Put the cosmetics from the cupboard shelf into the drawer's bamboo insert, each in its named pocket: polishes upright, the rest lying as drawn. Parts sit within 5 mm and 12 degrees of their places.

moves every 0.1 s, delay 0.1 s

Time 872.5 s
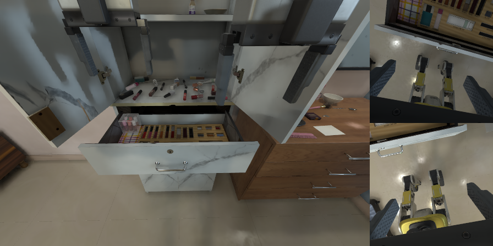C538 R529528301500600500600500506110e593506294 L465524325500600500600500506110e412495284 E496538

hold
R500497500 L500497500
R500490500e500491500 L500490500e500491500
R500482500e500482500 L500482500e500482500
R500477500e500477500 L500477500e500477500
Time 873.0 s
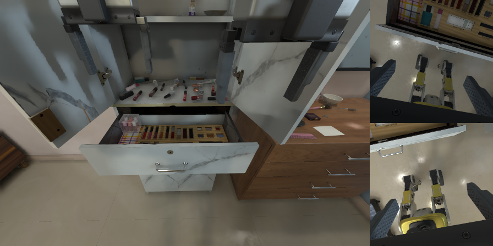C538 R529527301500600500600500506110e592507294 L465523325500600500600500506110e412496284 E496538

R500476500e500477500 L500476500e501477500
R500478500e500478500 L500478500e500478500
R500485500e501482500 L500484500e498481500
R500493500
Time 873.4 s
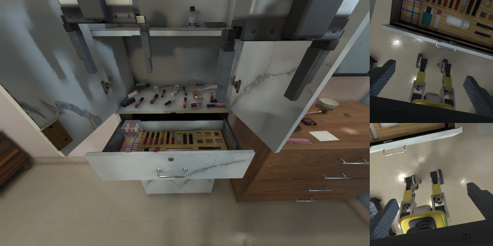C538 R529527301500600500600500506110e592507294 L465523325500600500600500506110e412496284 E496538

hold
hold
hold
hold
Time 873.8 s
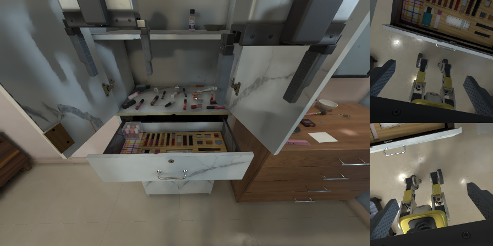C538 R529528301500600500600500506110e593506294 L465524325500600500600500506110e412495284 E496538

R508500497502503501500e512497490 L493495494503499502500e494492490
R518500494505506503500e526495478 L484491488506497504500e487485479
R531499488508511507500e541500465 L477487479505498503500e480481470
R540500485510515509500e549512456 L474486475502499500500e478482466
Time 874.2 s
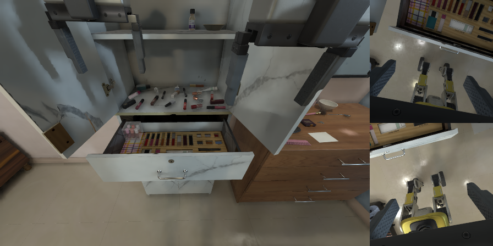C538 R534528299497600505600503500110e598505290 L461522322496600505600503509110e409492280 E496538

R546502484512517510500 L480490479497497496500e482491475
R549503483512518511500 L488495487493494495500
R550504483511519512500 L495498495494495496500
R550505483510519513500
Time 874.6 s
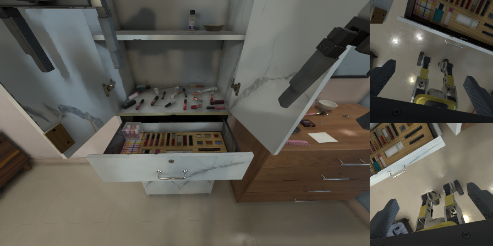C538 R554529292485596525595521477110e619514268 L453518314501600501599499514110e402488269 E496538

R549506482510519514500 L500499499500500500500
R548508482510519515500
R549509482510518515500e497556425 L500500500
R548510482509517515500e486557430
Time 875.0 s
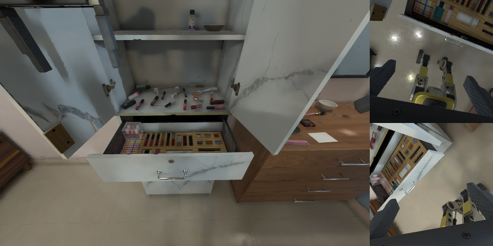C538 R575532285474586545578546457110e629535236 L453518314502600500599498515110e401488269 E496538

R545511482507515515500e476544432
R540510483505513513500e472528438
R530508487504510509500e476517457
R520505492503507505500
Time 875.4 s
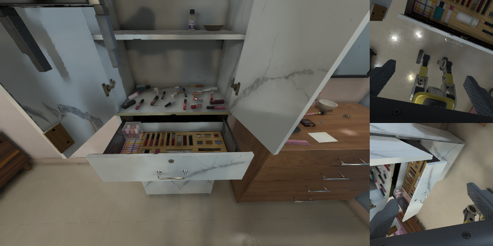C538 R593536277468574559556565449110e620554207 L453518314502600500599498515110e401488270 E496538

R510503497
R503501499500501501500
hold
hold
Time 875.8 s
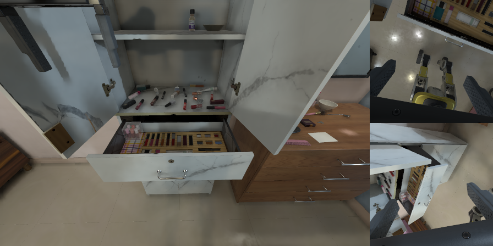C538 R597537275468572562552568448110e616558201 L453518314502600500599498515110e401488269 E496538

E498500
E482503
E453507
E419513
E390517
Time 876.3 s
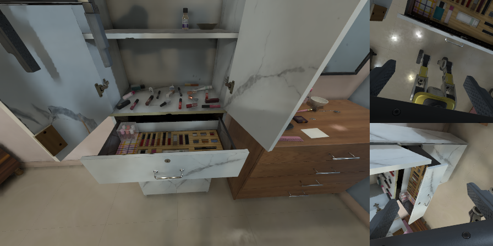C538 R594537282464572560555568451110e618557209 L447518311502600500598498521110e399488263 E493538

E375519
E377519
E396516
E428511
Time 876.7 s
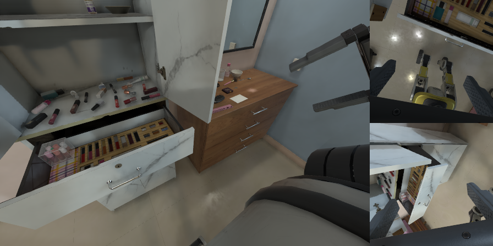C543 R558536321440572536572568483110e614556268 L416516277502600501576498565110e396487212 E464543

hold
hold
hold
hold
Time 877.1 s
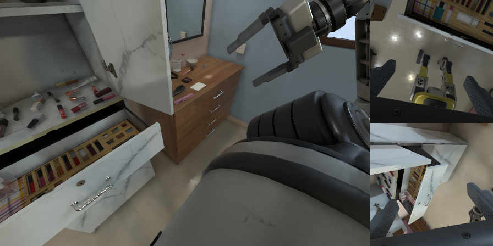C545 R535535333433572520573568501110e602555295 L407516256501600501558498582110e403486188 E450545

hold
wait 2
B498500503
B493500512
B486500525
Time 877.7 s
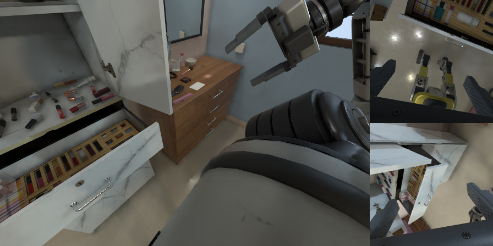C545 R534535333433572520574568501110e602555295 L407516255501600501557498582110e403486188 E450545

B479499537
R500499499 L501499498 B472499548
R500500500 B467498557
B462498565
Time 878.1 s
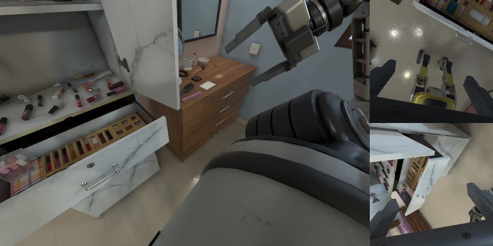C545 R534535333433572519574568501110e602555295 L407516255501600501557498582110e402486190 E450545

R500500500 L500500499 B459497571
B457497575
B456497577
B456497577
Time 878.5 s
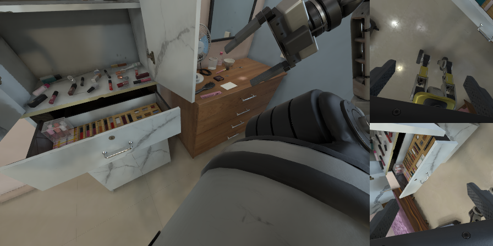C545 R534535334433572520574568501110e602555295 L407516255501600501557498582110e401486192 E450545

B457497575
B460497571
B463498564
B468498556
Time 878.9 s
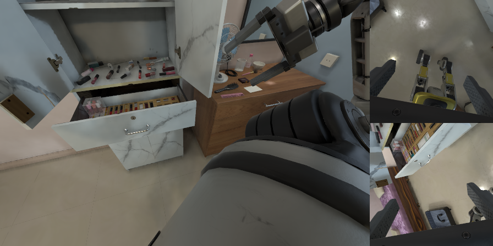C545 R534535334433572520574568501110e601555295 L407516255501600502557498582110e401486191 E450545

B473499547
B480499536
B487500524
R500500501 L500500502 B494500512
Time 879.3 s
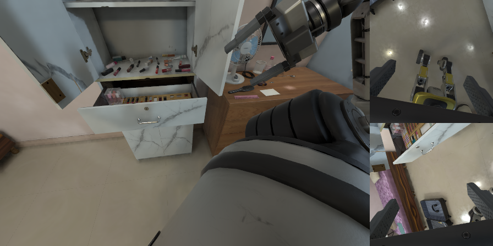C545 R534535334433572520573568501110e601555296 L407516255501600502557498582110e403486188 E450545

R501500500 B501500503
B510500499
B520500499
B530500500
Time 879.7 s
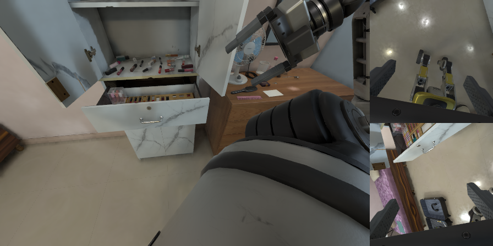C545 R534535333433572520573568501110e602555295 L407515255501600502557498582110e404486187 E450545

B539500501
B546500501
L499501501 B552500500
B558500500
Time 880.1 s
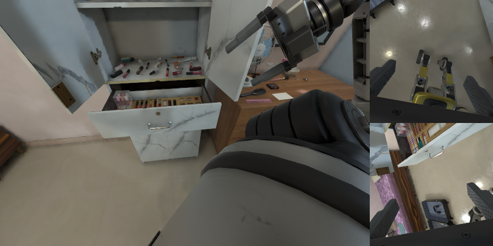C545 R534535333433572520573568501110e603555294 L407515255501600501557498582110e406486185 E450545

B563500500
B567500500
B569500500
B570500500
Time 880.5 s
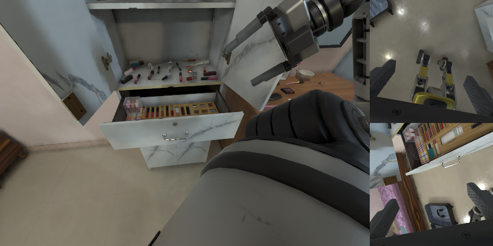C545 R534535333433572520573568501110e604555293 L407516255501600501557498582110e407486185 E450545

B569500500
B567500500
R500500500 B563500500
B558500500
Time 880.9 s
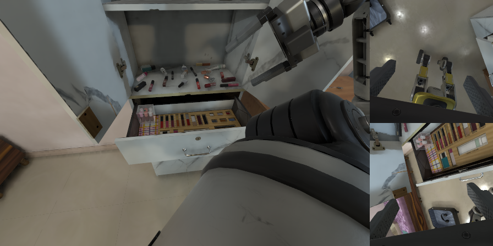C545 R534535333433572520574568501110e604555293 L407516255501600501557498582110e406486185 E450545

B553500500
B547500500
B539500500
B530500500
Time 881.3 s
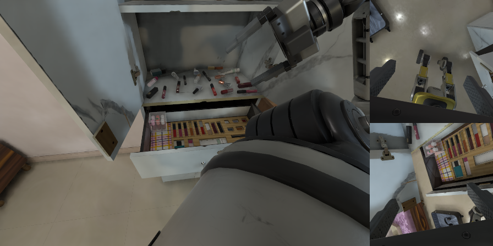C545 R534535333433572520574568501110e603555294 L407516255501600501557498582110e406486186 E450545

B521500500
B511500500
B506500497
B511500484
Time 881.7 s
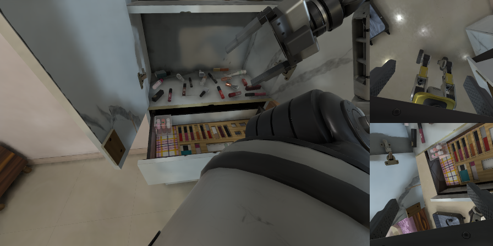C545 R534535333433572519574568501110e602555296 L407516255501600501557498582110e404486187 E450545

B523499466
R499501502 L498501503 B535499450
L498501504 B542498441
B544498439
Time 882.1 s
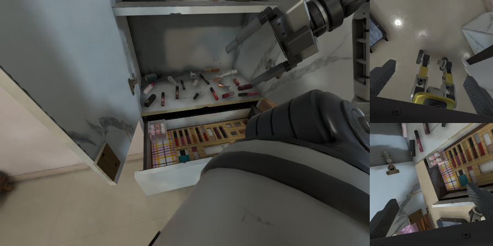C545 R534535333433572520573568501110e602555296 L407516256501600501557498582110e406486183 E450545

R501500500 B540498443
B532499455
B520499472
B507499489
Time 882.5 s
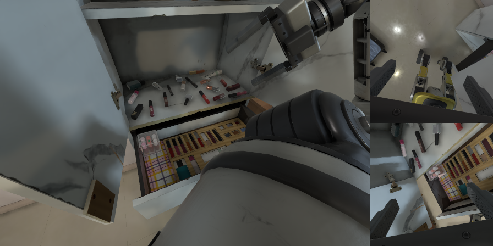C545 R535535333433572520574568501110e602555295 L407516256501600501557498582110e405486185 E450545

R500500499 L501499497
hold
hold
L499501501
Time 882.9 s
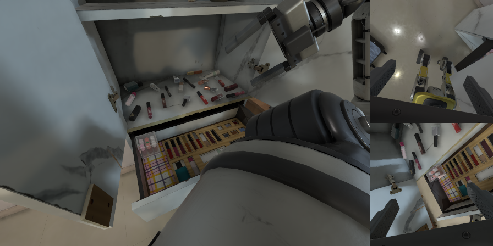C545 R534535333433572520573568501110e601555296 L407515255501600501557498582110e403486187 E450545

hold
hold
hold
R497508508501499496460
R494517518503498491460
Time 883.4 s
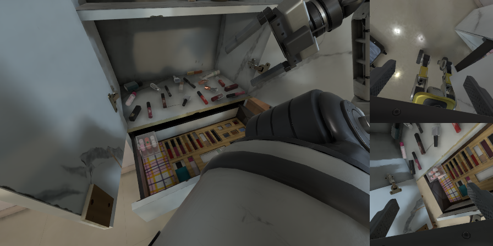C545 R534535333433572520573568501110e601555296 L407516255501600501557498582110e404486187 E450545

R489529530505497486460
R486539540507496482460
R485544545507494479465
R486545546508493479500
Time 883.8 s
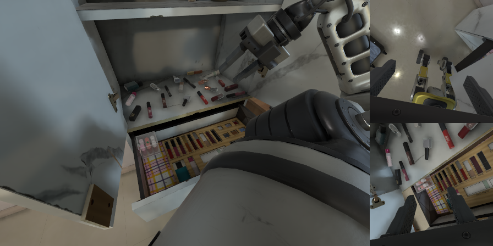C545 R530547345447582522585552509035e601550301 L407516255501600501557498582110e404486187 E450545

R486546546508493479500e487479533
R486546546508493480500e484481535
R486543544508493481500
R488539539507493482500
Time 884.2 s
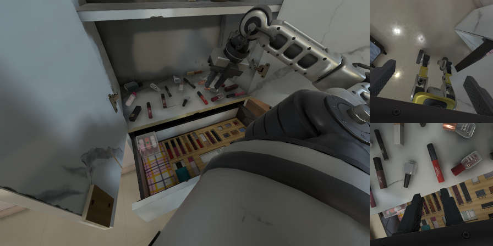C545 R523566365472592527595522523030e597541314 L407516255501600501557498582110e404486187 E450545

R491529529505494487500
R494519519504496492500
R497509509
R499503503501500499500
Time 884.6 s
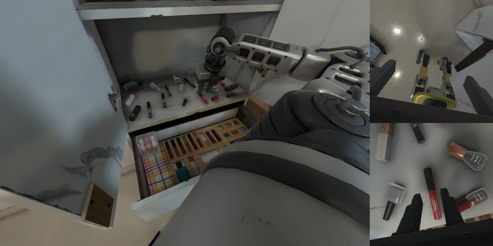C545 R520579378488594532595501532030e589535325 L407515255501600501557498582110e404486187 E450545

hold
hold
R500506500
R500512500
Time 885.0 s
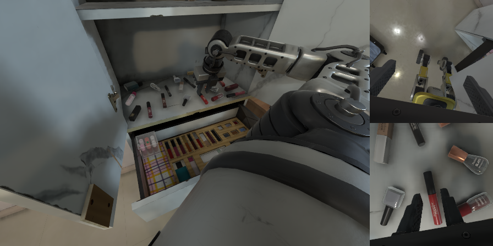C545 R519580379489594532595500532030e588535326 L407515255501600501557498582110e404486187 E450545

R500513500
R500510500
R500506499
hold
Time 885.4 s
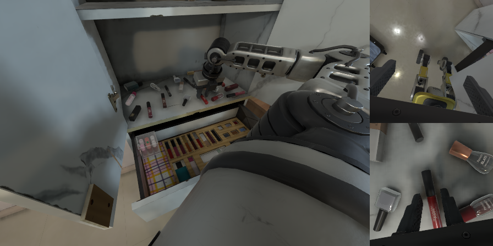C545 R519585379489594532595500532030e589535326 L407515255501600501557498582110e404486187 E450545

hold
R500499500500500500481
hold
hold
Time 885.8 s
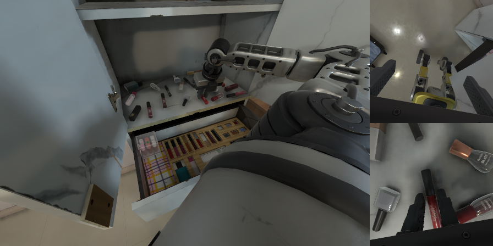C545 R519585379489594532595500532015e589535326 L407515255501600501557498582110e404486187 E450545

hold
hold
R500500500500500500496
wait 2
R500493500
R499486499
R497483492499500500500
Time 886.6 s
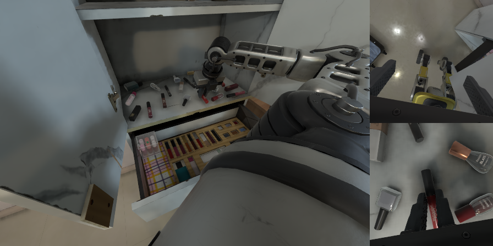C545 R519583379489594532595500532015e589535326 L407515255501600501557498582110e404486187 E450545

R494484482498500500500
R489491465496500499500
R485498450494500499500
R483502441492500499500e498502502
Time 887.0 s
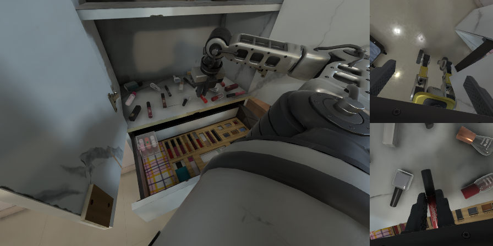C545 R516578367489595529595501532015e589534326 L407515255501600501557498582110e404486187 E450545

R482504439491499499500e492501508
R477511444490498498500
R473520452491498496500
R468532466
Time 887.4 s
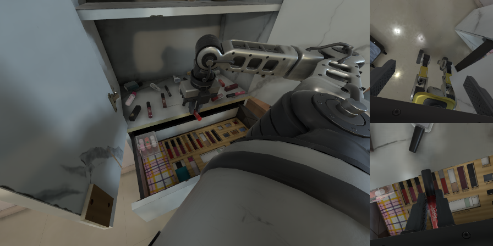C545 R507582343492598517594502533015e585534330 L407515255501600501557498582110e404486187 E450545

R465542479501499499500
R465550489506499502500
R466553495509499504500e453507523
R469551497509498504500
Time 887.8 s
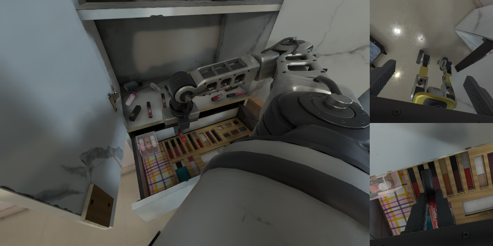C545 R492600335493598520594500535015e567533342 L407515255501600501557498582110e404486187 E450545

R473546498509497504500
R481536498507497503500
R488523499505497502500
R494511501
